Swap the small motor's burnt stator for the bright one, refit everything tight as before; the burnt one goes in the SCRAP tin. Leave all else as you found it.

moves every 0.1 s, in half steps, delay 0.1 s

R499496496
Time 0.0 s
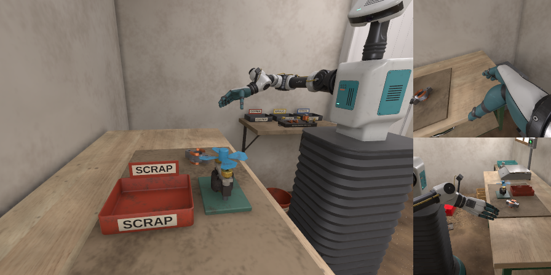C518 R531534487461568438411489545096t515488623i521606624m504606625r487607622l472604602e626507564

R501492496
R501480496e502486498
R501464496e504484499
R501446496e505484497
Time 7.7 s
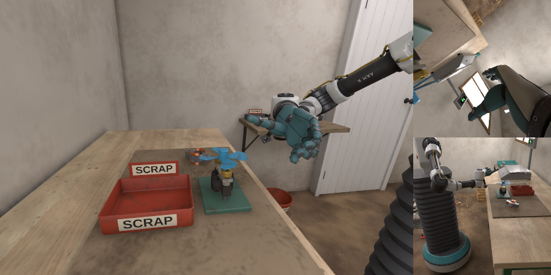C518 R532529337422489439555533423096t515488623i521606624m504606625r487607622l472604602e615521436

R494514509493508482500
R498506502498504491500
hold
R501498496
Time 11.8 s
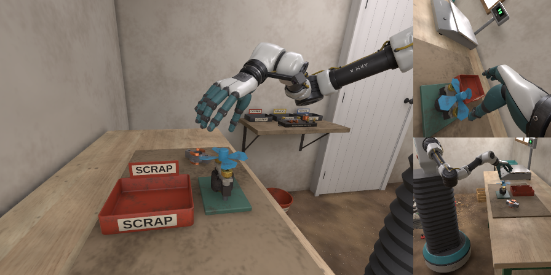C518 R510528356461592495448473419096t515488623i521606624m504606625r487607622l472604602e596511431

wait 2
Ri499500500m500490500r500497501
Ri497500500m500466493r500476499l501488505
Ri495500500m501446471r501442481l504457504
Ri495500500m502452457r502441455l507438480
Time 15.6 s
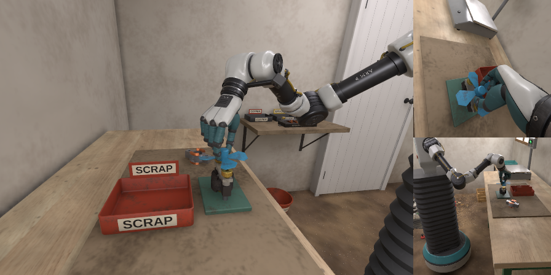C518 R511545355500600500443500418021t515522624i516572625m506544574r490540566l478539559e590525410

Rt500499500
hold
R502496498
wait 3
R504494499
hold
hold
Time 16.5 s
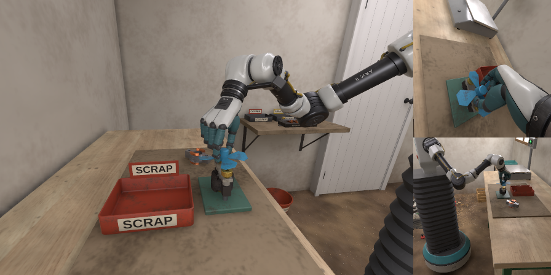C518 R512545355500600500443500418022t515521624i515573625m506544575r490540566l478539559e590525410

hold
R502498500t500506500i500494500
R502500500t500512500i500488500
Rt500511500i501488500
Rt500508500i501492500
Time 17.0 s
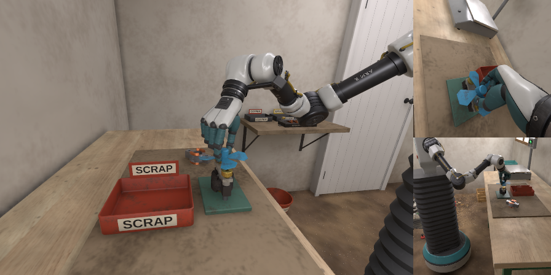C518 R512545355500600500443500418011t515528624i515566626m506544575r490540566l478539559e590525410

Rt502514495i503484494m500500498r500501499l501500499
Rt504530487i506469485m500500497r500500497l501500497
Rt506541477i508460475m500500497
Ri508462477m500500497r500500497l501500497
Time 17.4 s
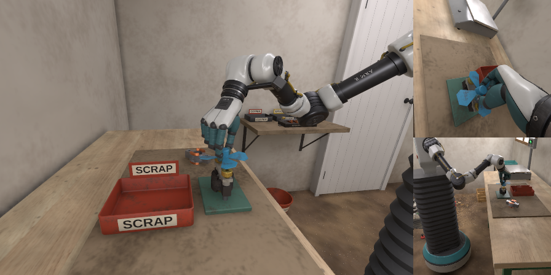C518 R512545355500600500443500418008t515530624i515562625m507544572r490540564l479539557e590525410

Rt505542477i508460477m500500497r500500497
R502494498t505542478m500500497l500500498
R502490498t505540479m500500497r500500497l500500498
R502484498i508458476m500500497l500500498
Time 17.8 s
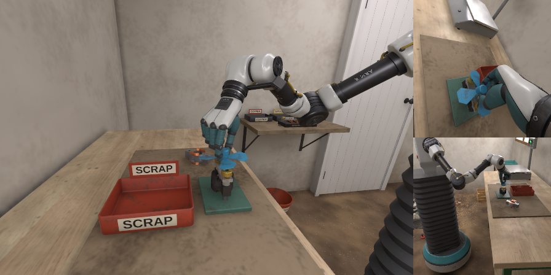C518 R512545355500600500443500418007t515532623i516564625m507544569r490540561l479540555e590525410

R502480498m500500497r500501497l500501498
R502478498
R502480498m500500497r500501498l500501498
R502480498
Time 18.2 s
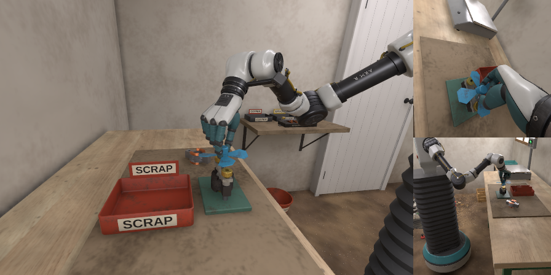C518 R512543355500600500443500418006t515532623i516563625m507544565r490540558l478540552e589524410

R502482498
R502482498m500501499r500502499l500501499
R502480498
R502480498
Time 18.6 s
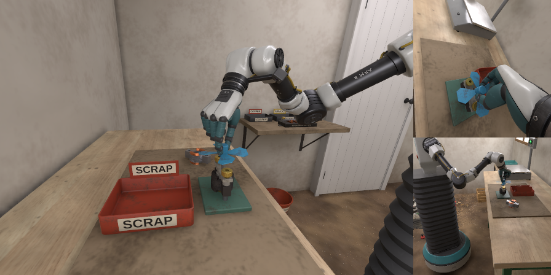C518 R511541355500600500443500418007t515532623i516563625m507545563r490542556l478541551e588523411

R504486499
R504490499
R502488500
R502486500
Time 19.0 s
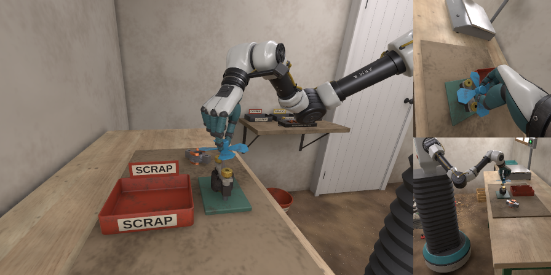C518 R512538355500600500443500418007t515532623i516563625m507545563r490542556l478542550e588522411

hold
hold
hold
R502488498t506534484i507464482
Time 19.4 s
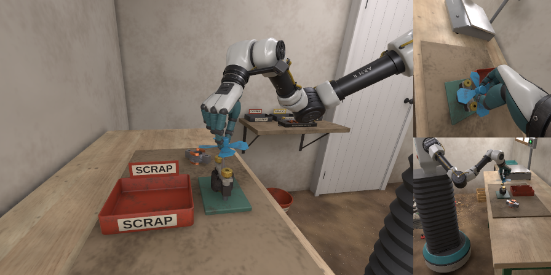C518 R512537355500600500443500418007t515532623i516563625m507545563r490542556l478542550e587522411

R503480494t505528488i505469486
R504472476500506500500t505525490i505473489
R507476452500512500500t503522492i504476491
R508492422500518500500t502520493i504478492
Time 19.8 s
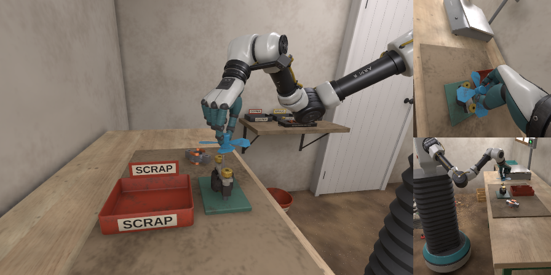C518 R512533351500600500440499420008t517531624i515564625m507545563r490542556l478542550e586524405

R511514398500522500500t501519494i504479493
R514534391500524500500t501518494i503480493
R514548395502524500500i502481493r499501500
R514564403502526500500t501518495i502482494
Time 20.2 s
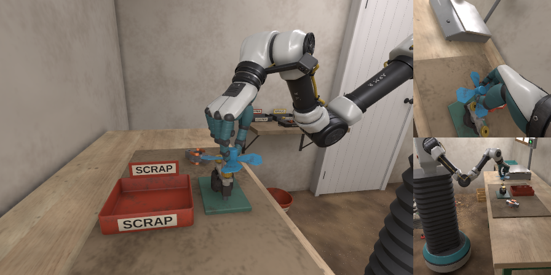C518 R514539331500600499428500431009t516530624i515563625m507545563r490543556l478542550e590536376

R512574413502526500500t501517495
R511586429500524500500i503483494
R509592443500524502500
R507590463500522502500
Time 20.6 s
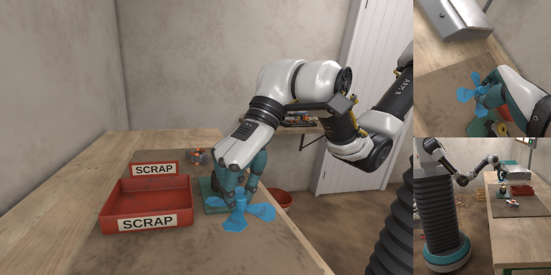C518 R516556316501600499417500444009t516530624i515563625m507545563r490543556l478542550e601542357

R504576478502518502500
R503556493
R502538498
R502518500
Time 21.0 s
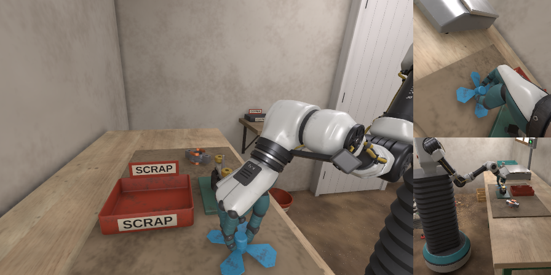C518 R516569313500600500413500451009t516530624i515563625m507545563r490543556l478542550e607545354

hold
hold
R502508500500500498500t501513496i502488496
Rt500504499i500496499
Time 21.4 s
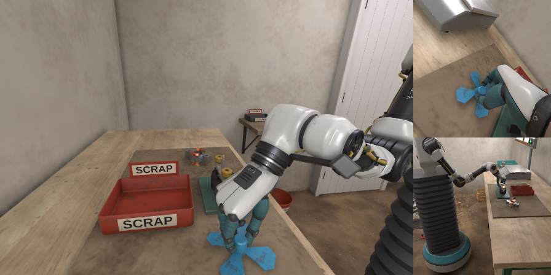C518 R516569313499600500413499451009t516530624i516563625m507545563r490543556l478542550e607545354

R502506500t500499500i500501500
R504498501t500497500i500503500
R504478501t500495500i500505500
R502450500500502502500t500491500i500509500m500499505r500498503l500498504
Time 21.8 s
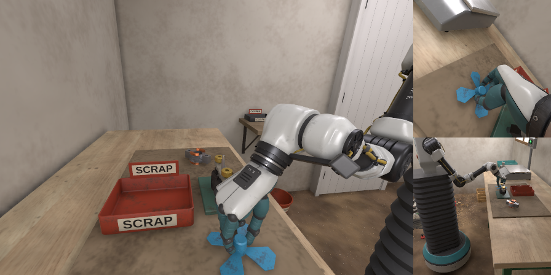C518 R517568313500600500413501451014t516527624i515566625m507545563r490543556l478542550e607545354

R503418507496508509500t500493500i500507500m500498507r500499503l500499503
R507404518492516519500m500498507r500498506l501498505
R509406538492520523500t500499500m499500506r500499503l501499503
R508414556492522523500r500500502
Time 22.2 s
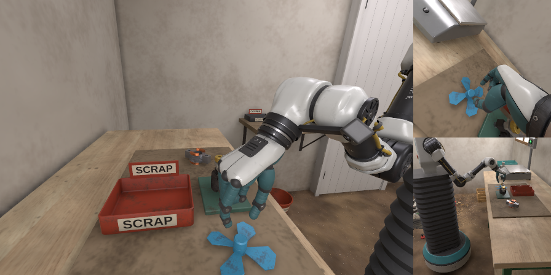C518 R517552317490599496409489459023t516520624i515573625m506543571r490541562l478539556e607545354

R504430576492522523500m500501503r500500502l500500502
R504444588489522524500m500500502
R504462596489522524500r500500502
R507472595492522523500r500500502l501500502
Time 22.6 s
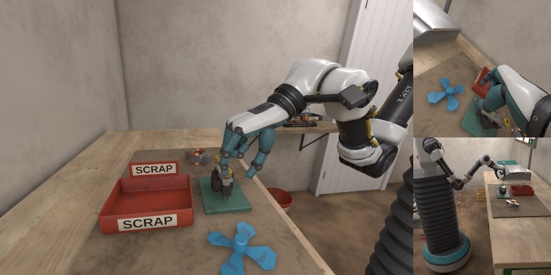C518 R516540334473596492407472475023t516520624i515574625m506543574r490541564l478539558e609549371

R506484578495518517500
R506490556495512513500
R505496529497506507500r500499501
hold
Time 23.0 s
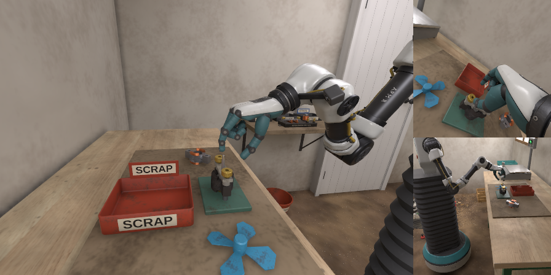C518 R516538346463592491409462485023t516520624i515574625m506543574r490541565l479539559e613549388

R500498498
hold
hold
hold
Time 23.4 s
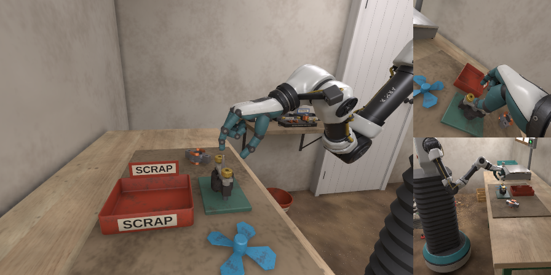C518 R516538346463592491409462485023t516520624i515574625m506543574r490540566l479539559e612549388

R493504497505502487500t500504500i500496500
R483512495507502473500m500500499
R479518492507500465500t499503500m500501500
R483522495507500463500t500504499i500495499m500500499
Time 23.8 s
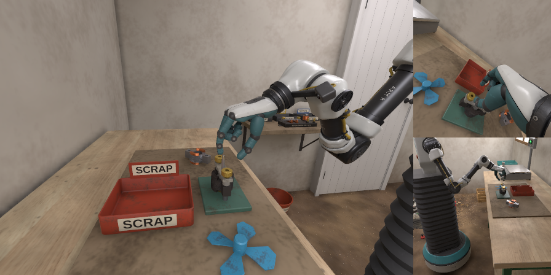C518 R514541346477597495404476485018t516524624i516570625m506544574r490540566l479539559e605546383

R489524496509500463500t500499500i499500500m500500501
R494526497509500465500t500505499i500495499m500500499r500500499
R498532498504500476500t500498501i500502501m500500501r501500500
R502534498t500505499i501495499m500500499r500500499
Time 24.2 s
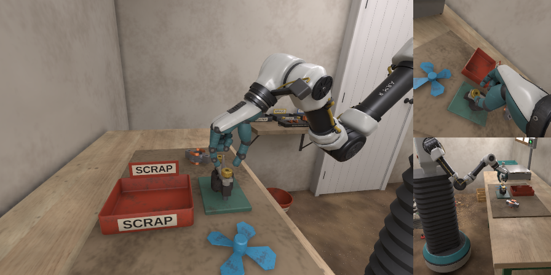C518 R513547346500600500401500484014t515526624i515568625m506543573r490540566l479539559e598542378

R504524501t500498501i500502501m500500501r500500501
Ri499502500
Rt499497501
Rt500499500
